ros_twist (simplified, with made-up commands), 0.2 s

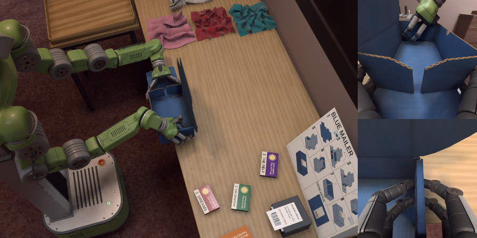R 628 -124 787, 60 -7 -80, -3 -100 7, 7, tips 18 -11 144, 18 12 144, -18 10 143, -18 -12 144. L 593 97 789, -2 -96 -29, -100 2 -1, 126, tips 19 88 136, 18 -89 136, -18 -85 139, -18 86 138. Base. Camera 529 -974 2398, 5 50 -86, 97 -24 -9

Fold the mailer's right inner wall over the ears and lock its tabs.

right_twist: {linear: {x: -0.004, y: 0.003, z: -0.029}, angular: {x: -0.01, y: -0.13, z: 0.00}}
right_gripper: {position: 0.000}
right_thumb: {thumb_x: 0.000, thumb_y: -0.005, thumb_z: 0.003}
right_index: {index_x: 0.000, index_y: -0.005, index_z: 0.001}
right_middle: {middle_x: 0.000, middle_y: 0.000, middle_z: 0.000}
right_ring: {ring_x: 0.000, ring_y: 0.000, ring_z: 0.000}
left_twist: {linear: {x: -0.002, y: 0.000, z: 0.001}, angular: {x: 0.00, y: 0.00, z: 0.00}}
left_gripper: {position: 0.126}
left_thumb: {thumb_x: 0.000, thumb_y: 0.000, thumb_z: 0.000}
left_index: {index_x: 0.000, index_y: 0.000, index_z: 0.000}
left_middle: {middle_x: 0.000, middle_y: 0.000, middle_z: 0.000}
left_ring: {ring_x: 0.000, ring_y: 0.000, ring_z: 0.000}
cmd_vel: {linear: {x: 0.000, y: 0.000}, angular: {z: 0.00}}
